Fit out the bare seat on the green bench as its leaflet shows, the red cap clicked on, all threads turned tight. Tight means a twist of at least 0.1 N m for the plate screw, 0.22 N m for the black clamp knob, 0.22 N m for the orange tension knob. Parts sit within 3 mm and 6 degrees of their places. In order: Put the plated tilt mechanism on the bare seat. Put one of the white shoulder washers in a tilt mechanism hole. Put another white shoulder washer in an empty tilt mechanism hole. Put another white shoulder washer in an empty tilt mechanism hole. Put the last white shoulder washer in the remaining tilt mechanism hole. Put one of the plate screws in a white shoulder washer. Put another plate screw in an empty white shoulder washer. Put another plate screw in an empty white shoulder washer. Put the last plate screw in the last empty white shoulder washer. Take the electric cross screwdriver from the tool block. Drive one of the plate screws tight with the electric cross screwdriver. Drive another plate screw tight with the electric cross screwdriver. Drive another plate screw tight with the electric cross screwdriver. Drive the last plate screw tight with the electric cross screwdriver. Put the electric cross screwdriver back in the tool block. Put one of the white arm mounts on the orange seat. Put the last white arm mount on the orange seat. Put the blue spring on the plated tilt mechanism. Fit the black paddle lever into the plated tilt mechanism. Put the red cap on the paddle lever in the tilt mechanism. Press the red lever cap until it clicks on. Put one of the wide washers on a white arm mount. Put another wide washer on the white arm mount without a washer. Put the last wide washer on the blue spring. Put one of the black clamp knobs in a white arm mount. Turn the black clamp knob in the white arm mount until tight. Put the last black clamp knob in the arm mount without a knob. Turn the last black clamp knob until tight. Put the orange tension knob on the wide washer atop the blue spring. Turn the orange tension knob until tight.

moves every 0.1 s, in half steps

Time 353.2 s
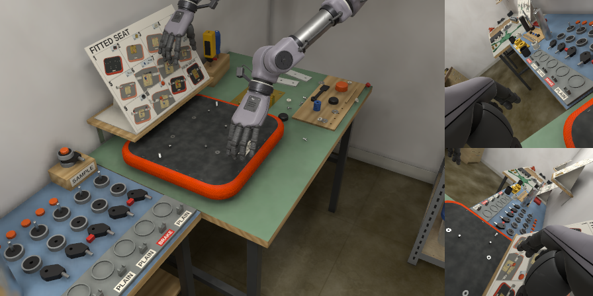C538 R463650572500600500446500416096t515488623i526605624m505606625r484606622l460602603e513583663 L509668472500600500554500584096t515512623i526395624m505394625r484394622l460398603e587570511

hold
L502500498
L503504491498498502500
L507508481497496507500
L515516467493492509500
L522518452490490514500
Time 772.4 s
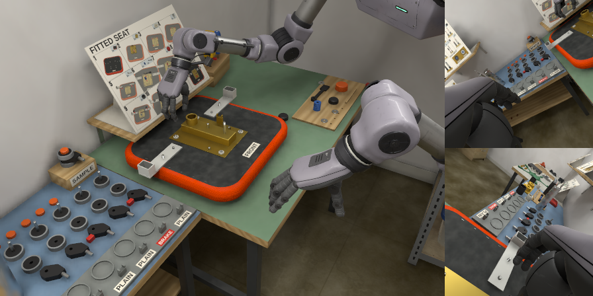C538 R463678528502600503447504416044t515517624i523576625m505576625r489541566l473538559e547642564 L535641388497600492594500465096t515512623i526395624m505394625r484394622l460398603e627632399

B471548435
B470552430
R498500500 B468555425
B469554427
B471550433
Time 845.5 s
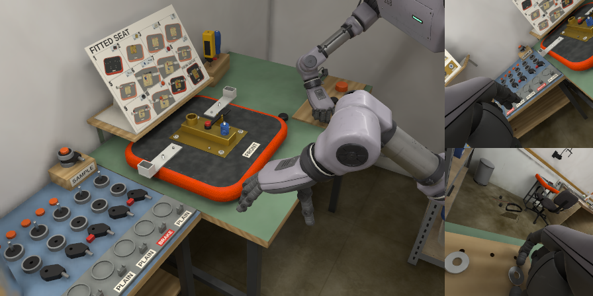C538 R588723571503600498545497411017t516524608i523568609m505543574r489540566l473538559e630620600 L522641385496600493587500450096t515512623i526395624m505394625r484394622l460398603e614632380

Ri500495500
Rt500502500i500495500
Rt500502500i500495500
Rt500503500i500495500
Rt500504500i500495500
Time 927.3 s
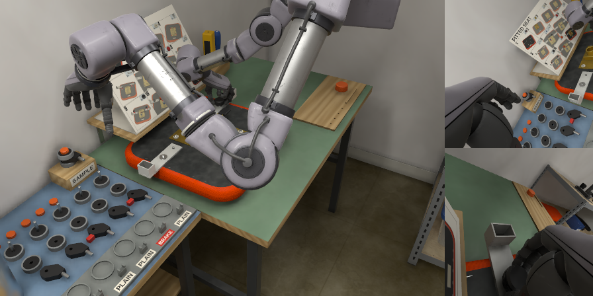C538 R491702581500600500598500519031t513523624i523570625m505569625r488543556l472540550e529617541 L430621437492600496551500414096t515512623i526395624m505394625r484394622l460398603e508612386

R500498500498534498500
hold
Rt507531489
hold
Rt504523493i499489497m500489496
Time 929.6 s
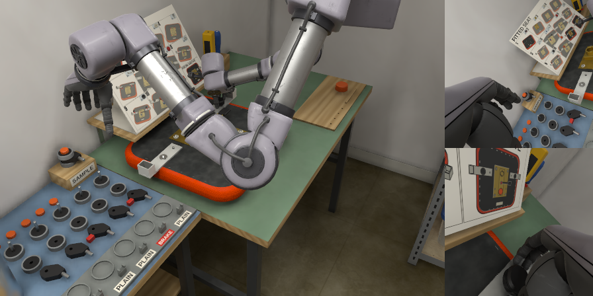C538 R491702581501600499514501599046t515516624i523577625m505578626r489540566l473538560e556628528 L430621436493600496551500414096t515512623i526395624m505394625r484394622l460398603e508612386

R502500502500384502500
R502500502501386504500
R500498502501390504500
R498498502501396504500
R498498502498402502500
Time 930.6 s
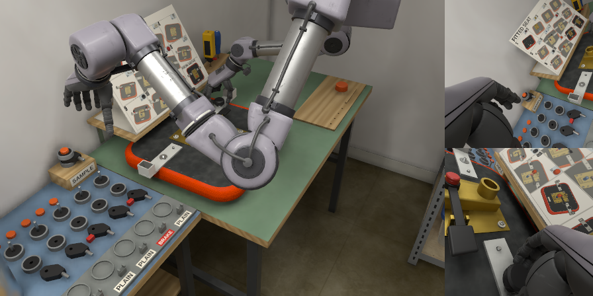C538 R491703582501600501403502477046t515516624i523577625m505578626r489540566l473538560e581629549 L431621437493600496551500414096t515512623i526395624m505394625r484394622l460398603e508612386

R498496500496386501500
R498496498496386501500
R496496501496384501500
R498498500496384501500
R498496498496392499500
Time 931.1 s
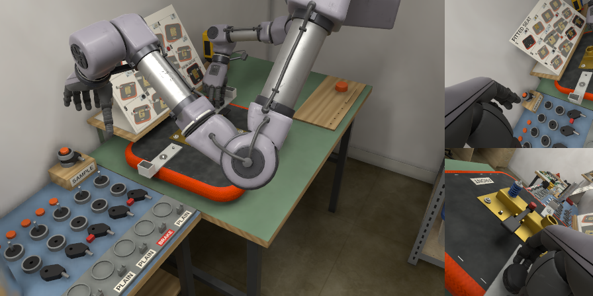C538 R491703582499600501471500404046t515516624i523577625m505578626r489540566l473538560e558623564 L430621437492600496551500414096t515512623i526395624m505394625r484394622l460398603e508612386

R500496498498412498500
R498496498498438498500
R502498500499468496500
hold
hold
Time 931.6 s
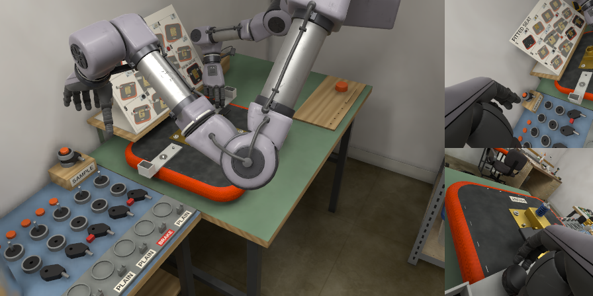C538 R491702581500600500509500400046t515516624i523577625m505578626r489540566l473538560e541618563 L430621437492600496551500414096t515512623i526395624m505394625r484394622l460398603e508612386

hold
Rt500502500i500498500m500497500
Rt500505500i500495500m500494500
hold
Rt500505500i500495500m500494500
Rt500504500i500495500m500494500
Rt500499500i500495500m500499500
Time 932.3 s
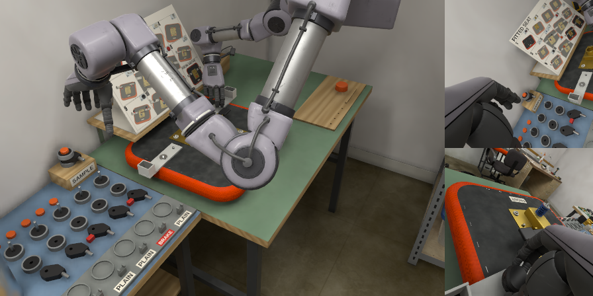C538 R491702581501600500509500400035t515520625i523571626m505571626r489540566l473538560e541618563 L430621436492600496551500414096t515512623i526395624m505394625r484394622l460398603e508612386

R500500500t501508498i500497499m500496498l500500499
Rt502520495i499492498m500491496r500500497l500500498
Rt503531490i499487496m500485494l500500497
Rt503531490i499486496r500500497
R500500500500508500500i499484496m500484494r500500497l500500498
R500500500500532500500l500500498
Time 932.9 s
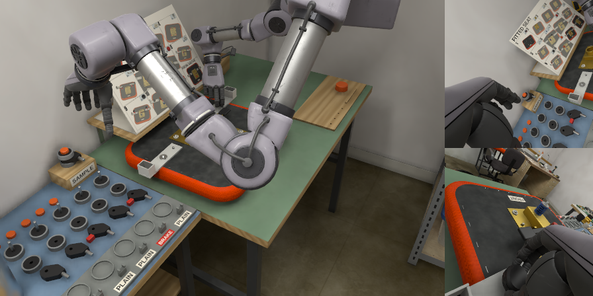C538 R491702581501600500504500400031t515523624i523570625m505569625r489541562l473538556e542618564 L430621437492600496551500414096t515512623i526395624m505394625r484394622l460398603e508612386

R500500500500560500500r500500497l500500498
R498500500500588502500t503530490i499485496r500501497l500500498
R498500502502606502500
R500500500500616502500m500485495r500501497l500501498
R498500502500614502500
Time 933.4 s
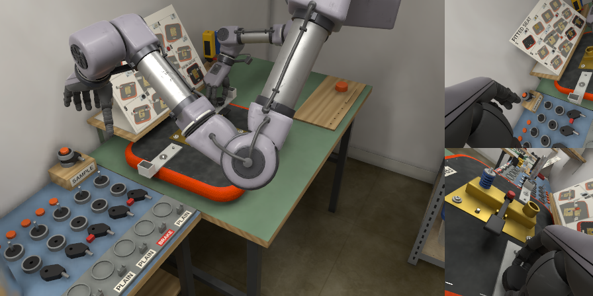C538 R491702581501600500425501434031t514523624i523570625m505569625r488542557l473538553e568626562 L431621437493600496551500414096t515512623i526395624m505394625r484394622l460398603e508612386

R498500502500614502500
R498502502502612502500r500501499l500501498
R498500502502606502500
R500500502502602502500
R500500502502598500500
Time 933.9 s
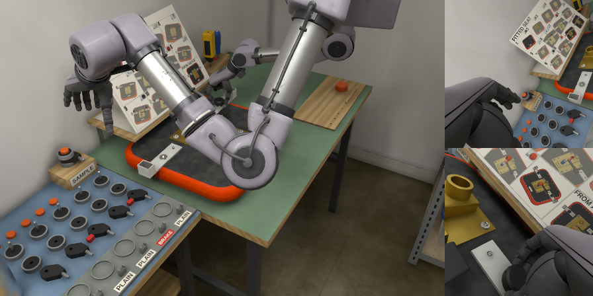C538 R491702581500600498404501527031t515523624i523570625m505569625r488543556l472539551e582630543 L430621436493600496551500414096t515512623i526395624m505394625r484394622l460398603e508612386

R498500502504598499500
R498502502504598497500
R500500502504598497500
R500500502502600500500
R500502502502608500500
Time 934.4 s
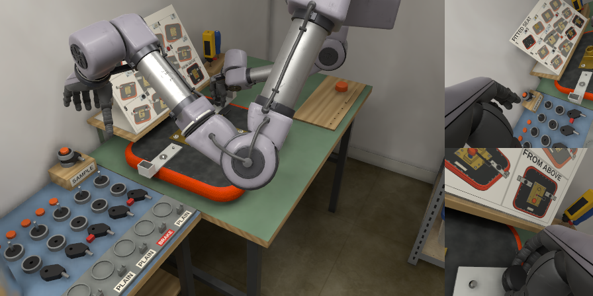C538 R491703581500600499463501593031t514523624i523570625m505569625r488543556l472539551e573630528 L430621436492600495551500414096t515512623i526395624m505394625r484394622l460398603e508612386

R500502502502612498500
R500500502502616498500
R500500502500614498500
R500502502500614498500
R500500500499618496500
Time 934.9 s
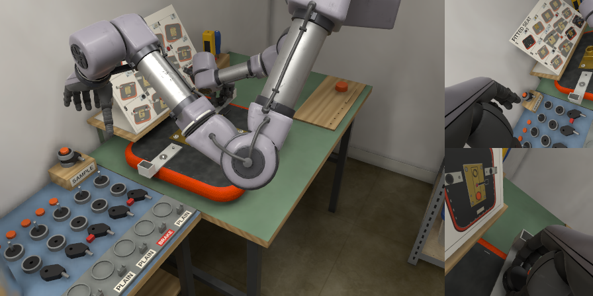C538 R491703581499600500564500577031t513523624i522569625m505569625r488543556l472539551e548626530 L430621437492600496551500414096t515512623i526395624m505394625r484394622l460398603e508612386

R500500500497614496500t506531489l500501500
R500500500498608498500
R502500500498588498500
R500500500498560498500
R500500500498532498500
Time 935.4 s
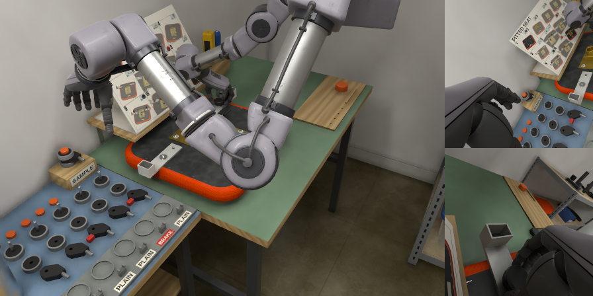C538 R491703581500600501599500511031t514523624i523570625m505569626r488543556l472540551e527615543 L430621437492600496551500414096t515512623i526395624m505394625r484394622l460398603e508612386

hold
hold
Rt505528492i499487497m500486495
Rt502513497i500494499m500494498
Rt499500500i500500499m500500501
Rt499500500i500501500m500501500
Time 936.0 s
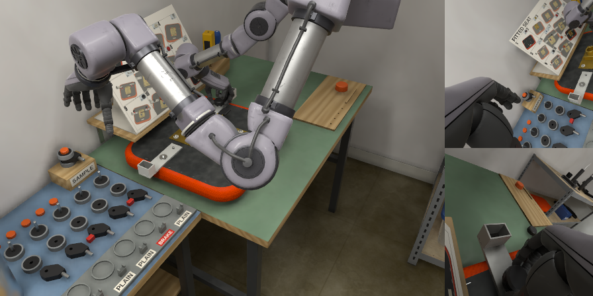C538 R491703581500600500600500509034t514522624i523571625m505570626r488543556l472540551e525614545 L430621437492600496551500414096t515512623i526395624m505394625r484394622l460398603e508612386

Rt500499500
R500500500i500501500m500501499
Rt500499500i500501500m500502500
Rt500495500i501506500m500506500r500499502l500499501
Rt501494500i501506500m500507500r500499505l500499504
Rt501496500m500504500r500499505l501498505
Rt501499500i500501500r500499506l501498506
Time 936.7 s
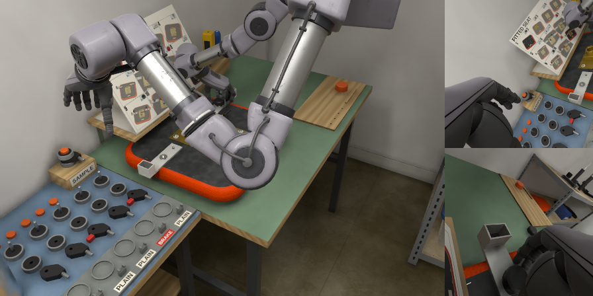C538 R491703581500600500600500509048t515515624i523578625m505578626r488541561l473538555e525614545 L430621437492600496551500414096t515512623i526395624m505394625r484394622l460398603e508612386

R500500500500480500500r500499505l500499504
R500500500500454500500t500501500i500499500r500499504l500500503
R502502498498426500500
R502502500500400500500
R502502500500388502500r500500501
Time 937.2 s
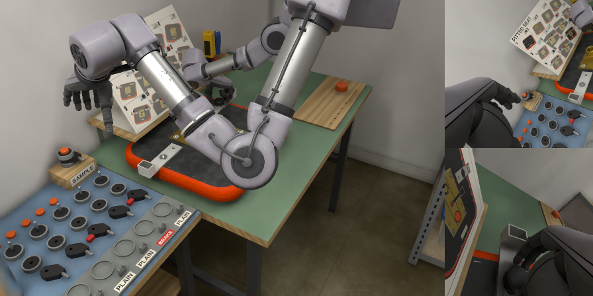C538 R491703582500600499575500566046t515516624i523577625m505578626r489540565l473538559e537621536 L430621437493600496551500414096t515512623i526395624m505394625r484394622l460398603e508612386

R502502500500386502500
R500500500502386502500
R500500500502386502500
R500500500500386502500
R500500502500386502500
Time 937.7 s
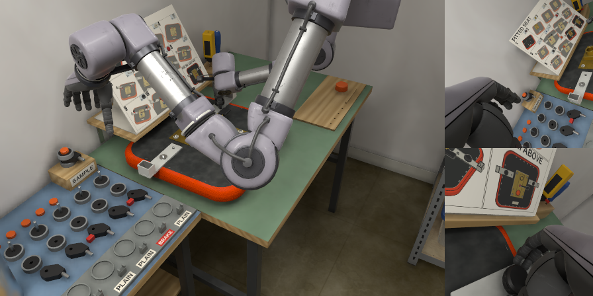C538 R491703581502600499480501598046t515516624i523577625m505578626r489540566l473538559e564629527 L430621436493600496551500414096t515512623i526395624m505394625r484394622l460398603e508612386

R500498502501388504500
R500498502499396504500
R500498502498400502500
R498498502498402502500
R498500500498402502500
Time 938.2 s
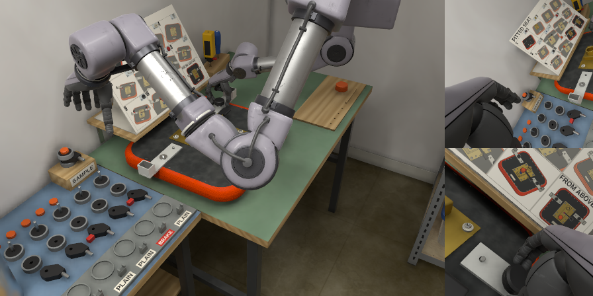C538 R491703582501600500409501541046t515516624i523577625m505578626r489540566l473538559e580630535 L430621437493600496551500414096t515512623i526395624m505394625r484394622l460398603e508612386

R498498500498404502500
R498498500498400502500
R498498502496396501500
R498498500496388501500
R496496501496384501500
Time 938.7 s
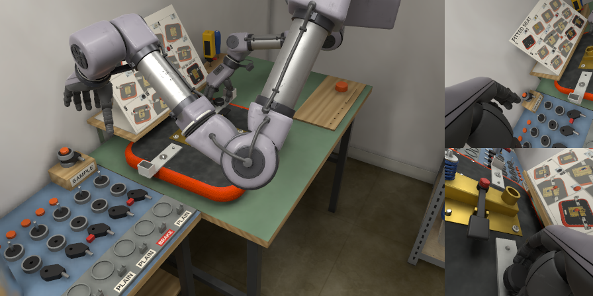C538 R491703582501600502414501448046t515516624i523577625m505578626r489540566l473538559e577628556 L430621437492600496551500414096t515512623i526395624m505394625r484394622l460398603e508612386

R496496501496386501500
R498496500496384499500
R498496500496384499500
R498496498496402499500
R498496498498426498500
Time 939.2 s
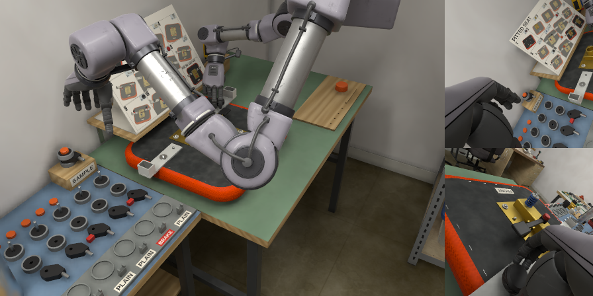C538 R491703581499600500496500400046t515516624i523577625m505578626r489540566l473538559e548620564 L430621437492600495551500414096t515512623i526395624m505394625r484394622l460398603e508612386

R500498498500456498500
R502498498500482498500
hold
hold
Rm500499499
Rt500504500i500496500m500495500
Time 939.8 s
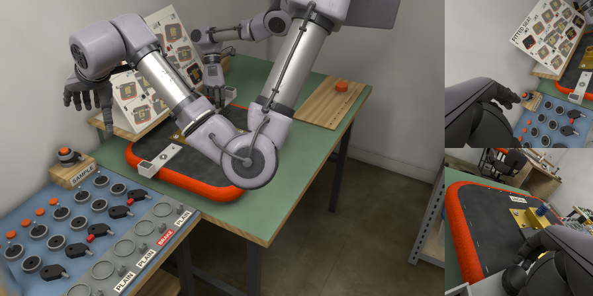C538 R491703581500600500509500400046t515516624i523577625m505577625r489540566l473538559e541618563 L430621437492600496551500414096t515512623i526395624m505394625r484394622l460398603e508612386

Rt500505500i500495500m500495500
Rm500495500
Rt500504500i500495500m500495500
Rt500499500i500496500m500495500
Ri500495500m500498500
Rt501509498i500497499m500497498r500500499
Rt502522495i499493498m500492497r500500497l500500498
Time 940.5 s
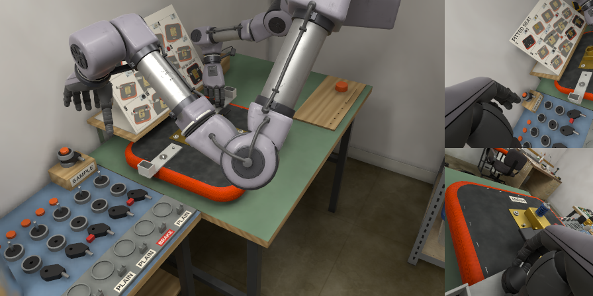C538 R491703581500600500509500400035t515520624i523570625m505570625r489540566l473538559e541618563 L430621436492600496551500414096t515512623i526395624m505394625r484394622l460398603e508612386

Rt503531491i499486496m500486495
Rt503530491i499485496m500486495r500500497l500500497
R500500500500520500500i499484495m500484494r500500497
R498500500500546500500t503530490l500500498
R498502502500576500500r500500497l500500498
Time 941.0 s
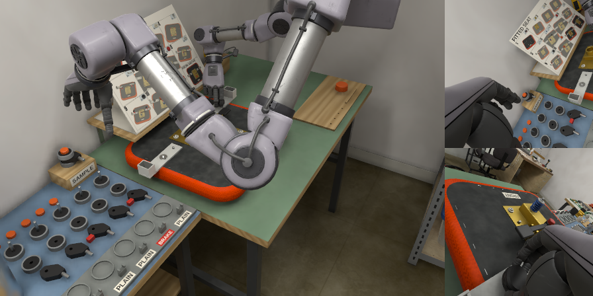C538 R491703581501600500493500400031t515523624i523570625m505569625r489540561l473538556e546620564 L430621437493600496551500414096t515512623i526395624m505394625r484394622l460398603e508612386

R498502502500600500500i499484496l500500498
R500500502500612500500r500501497l500501498
R500500502500616502500
R500502502502614502500r500501498l500501498
R500502502502616502500
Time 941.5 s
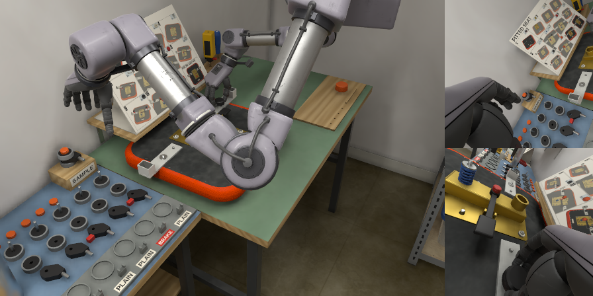C538 R491703581501600500413501451031t515523624i523570625m505569625r488541558l473539553e575627558 L431621436493600496551500414096t515512623i526395624m505394625r484394622l460398603e508612386

R500502502502612502500r500501498l500501498
R500502502502602502500
R500502502502600500500
R500502502504596499500
R500502502504596499500
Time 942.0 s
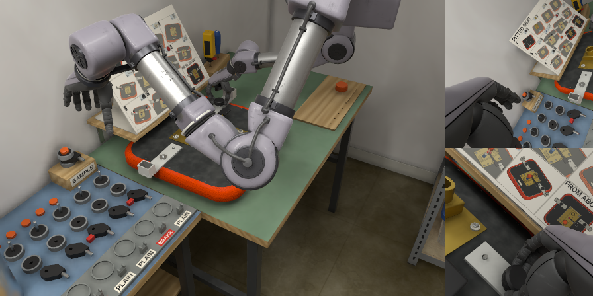C538 R491703581500600498410501544031t515523624i523570625m505568625r488542556l472540551e581630536 L430621436492600496551500414096t515512623i526395624m505394625r484394622l460398603e508612386

R500502500504596497500
R500502502504598497500
R500502502504606497500
R500502500502610498500
R500502500502614498500
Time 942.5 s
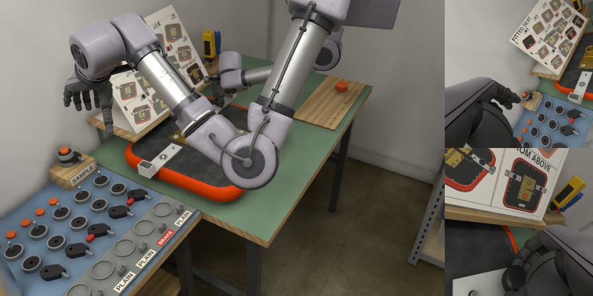C538 R491703581500600499484501599031t515523624i522569625m505568625r488542556l472540551e567630527 L430621436492600495551500414096t515512623i526395624m505394625r484394622l460398603e508612386

R500502500502614498500
R500502500501614496500t503531490i499485496m500486495r500501500
R500500500499614496500
R500500500499614496500
R502502500499614496500
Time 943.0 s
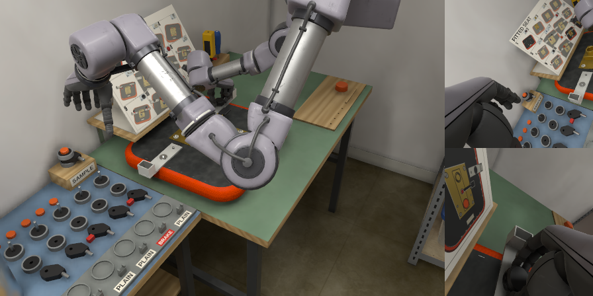C538 R491703582499600500578501563031t513523624i522569625m505569625r488543556l472540551e539623535 L430621437492600496551500414096t515512623i526395624m505394625r484394622l460398603e508612386

R502500498499600496500
R502500498498574498500t507530490
R502500498498546498500
hold
R500500500
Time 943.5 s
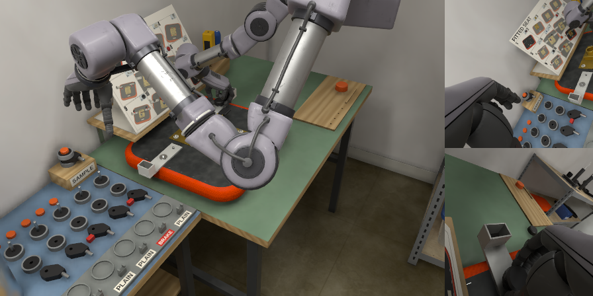C538 R491703581500600500600500509031t514523624i522569625m505569625r488543556l472540551e526614545 L430621437492600496551500414096t515512623i526395624m505394625r484394622l460398603e508612386

hold
Rt504528491i499486496m500487495
Rt502513497i499494498m500494498
Rt500499500i500501500m500499500
Rm500501500
hold
Rt501500500i500501500m500501500
Rt500499500i500502500m500502500
Rt500495500i501506500m500506500r500499502l500499501
Rt501494500i501507500m500508500r500499505l500499504
